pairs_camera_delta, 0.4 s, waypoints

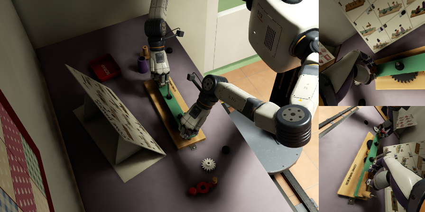R 8 -111 1555, -9 59 80, 26 79 -55, 18, tips 15 29 124, 24 64 125, 5 62 125, -10 42 56, -22 42 50. L 114 94 1404, 5 60 80, 75 -55 36, 18, tips 15 -30 124, 24 -62 125, 6 -63 125, -10 -43 56, -22 -42 51. Base. Camera 1252, -6 -60 -80

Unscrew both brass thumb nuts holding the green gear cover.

R: position x=+1 y=+0 z=+0 rotation rx=-2.3 ry=-25.6 rz=-34.4 grip=-15 thumb thumb_x=+2 thumb_y=+27 thumb_z=-10 index index_x=-2 index_y=-13 index_z=-4 middle middle_x=+0 middle_y=-12 middle_z=-5 ring ring_x=+0 ring_y=+0 ring_z=+0 little little_x=+1 little_y=+0 little_z=+0 | L: position x=+0 y=+1 z=-1 rotation rx=-2.7 ry=-26.2 rz=-35.7 grip=-15 thumb thumb_x=+4 thumb_y=-26 thumb_z=-10 index index_x=-3 index_y=+15 index_z=-5 middle middle_x=+0 middle_y=+11 middle_z=-5 ring ring_x=+0 ring_y=+0 ring_z=+0 little little_x=+1 little_y=+0 little_z=+0 | base forward=+0 left=+0 turn_left=+0.0
